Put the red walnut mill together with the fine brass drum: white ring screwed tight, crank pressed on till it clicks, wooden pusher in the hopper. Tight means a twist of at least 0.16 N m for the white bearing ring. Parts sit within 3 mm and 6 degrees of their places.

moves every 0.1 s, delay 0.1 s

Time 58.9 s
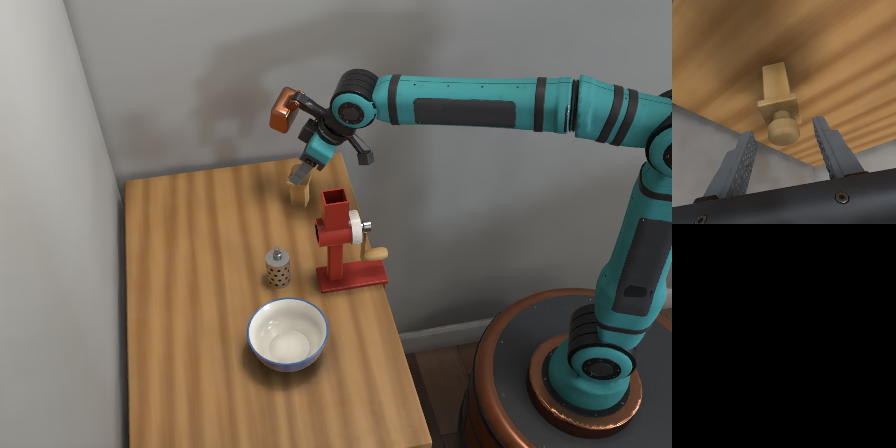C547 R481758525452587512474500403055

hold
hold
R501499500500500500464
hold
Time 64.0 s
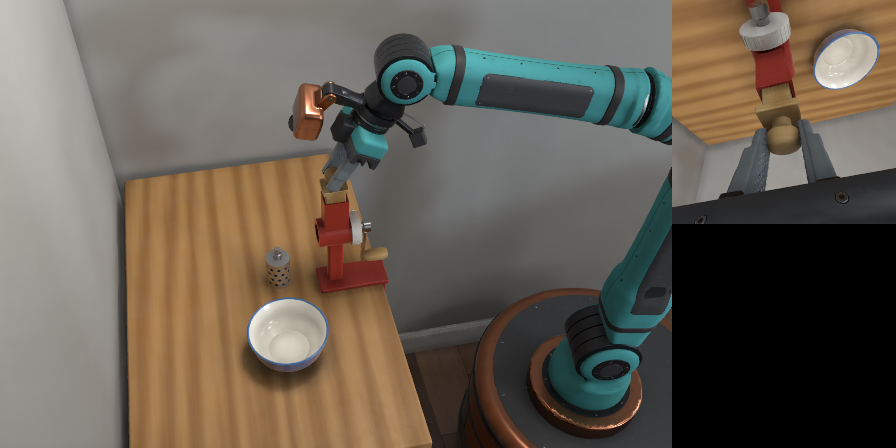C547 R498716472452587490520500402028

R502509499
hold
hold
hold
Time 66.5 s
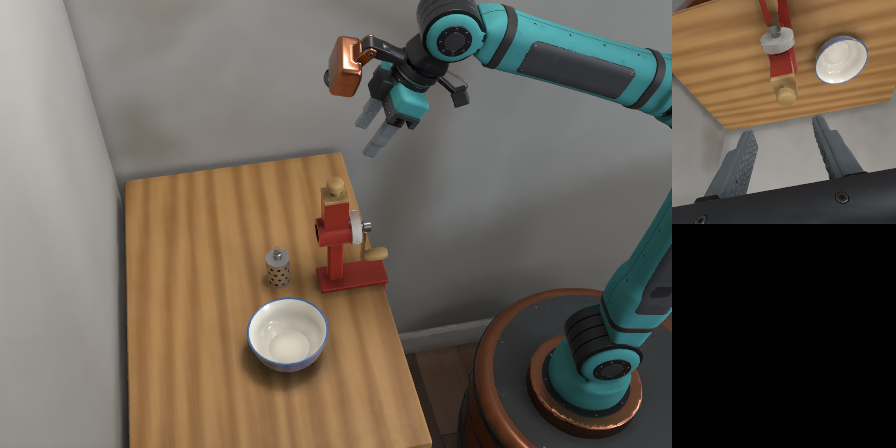C547 R512693474452588497517506402054

hold
hold
hold
hold
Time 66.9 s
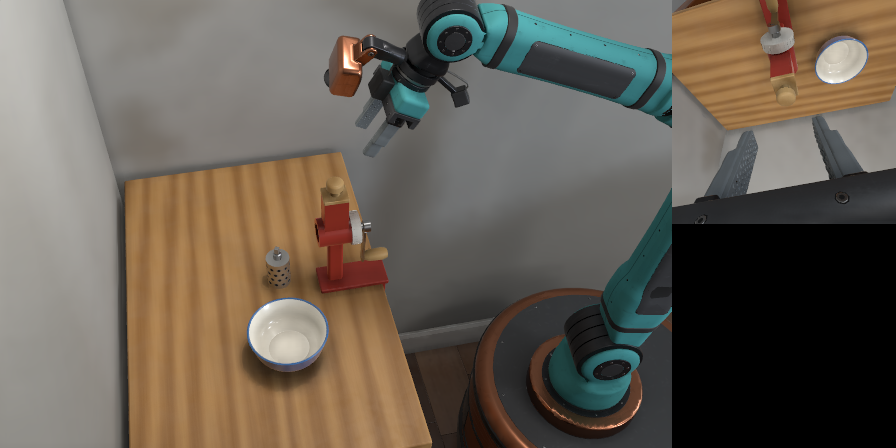C547 R512693474452588497517506402054

hold
hold
hold
hold
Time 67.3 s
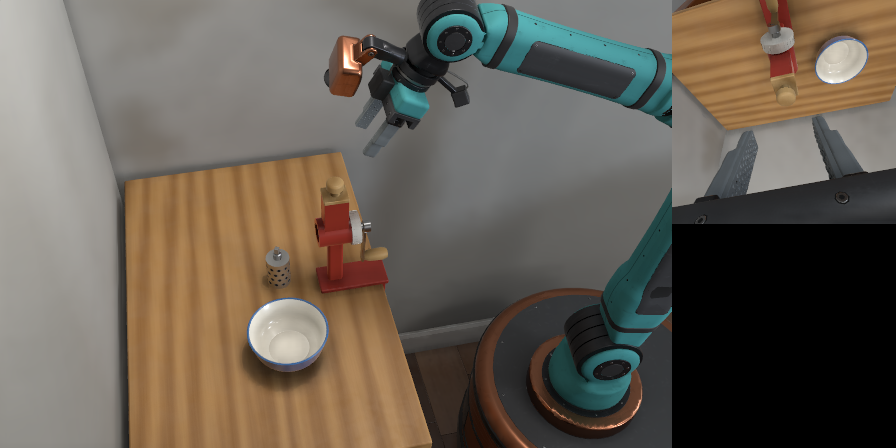C547 R512693474452588497517506402054

done
